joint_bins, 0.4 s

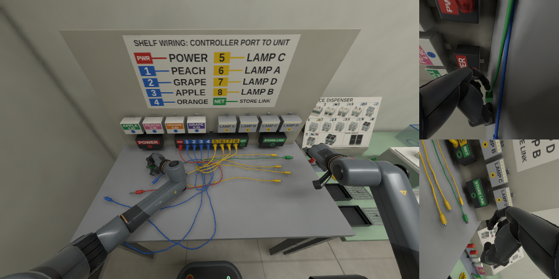R joints -19 37 28 121 -148 57 154, 481 -466 141, 27 -53 -81, 96 22 18, 16, tips 17 24 108, 26 68 109, 6 44 75, -13 40 67. L joints 17 26 -45 83 -37 -91 51, 561 293 6, -3 77 -64, -94 -24 -25, 15, tips 15 -25 107, 26 -69 109, 6 -44 75, -13 -40 67. Torso joints 702. Base. Camera 130 -3 621, 72 -2 -70, -3 -100 0

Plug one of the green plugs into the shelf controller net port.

128 128 128 128 128 128 128 42 128 128 128 128 128 128 128 128 128 128 128 128 128 128 128 128 128 128 128 27 127 124 128 128 132 128 128 128 128 128 128 128 128 128 128 128
